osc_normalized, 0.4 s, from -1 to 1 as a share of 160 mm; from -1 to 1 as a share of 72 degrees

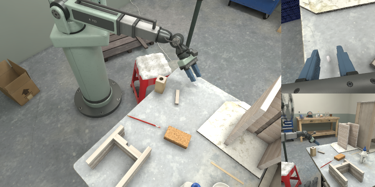R 459 703 64, 58 48 -66, 64 -77 1, 38. Camera 1080 372 796, -58 3 -81, 5 100 0

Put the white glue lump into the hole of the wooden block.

[-0.020, 0.020, -0.014, 0.000, 0.000, 0.000, 0.20]
